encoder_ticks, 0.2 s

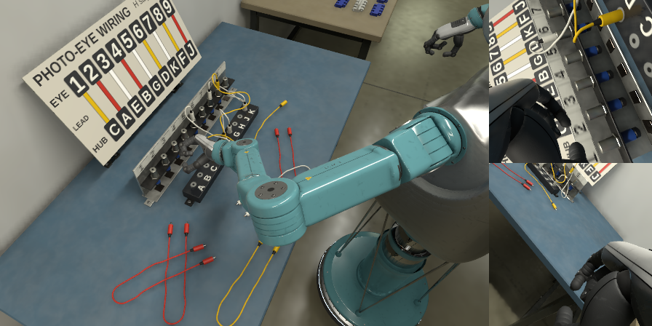R joints 51 90 -48 125 97 -51 -14, 387 -320 193, 0 0 -100, 70 72 0, 14, tips 17 26 106, 17 67 108, 6 44 74. L joints 29 90 -55 111 -7 -54 42, 452 606 140, 23 85 -48, -97 23 -4, 13, tips 18 -27 106, 17 -67 108, 7 -43 74. Torso joints 349. Base. Camera -145 732 909, 52 -29 -80, -50 -87 0
2627,3077,1501,3474,3152,1462,1893,14,17,26,106,17,67,108,6,44,74,2374,3076,1422,3310,1967,1438,2527,13,18,-27,106,17,-67,108,7,-43,74,349,0,0,2048

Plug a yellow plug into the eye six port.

2626,3079,1499,3470,3158,1466,1885,14,17,26,106,17,67,108,6,43,73,2375,3075,1423,3314,1968,1433,2523,13,18,-27,107,17,-67,108,7,-43,74,349,-6,42,2048
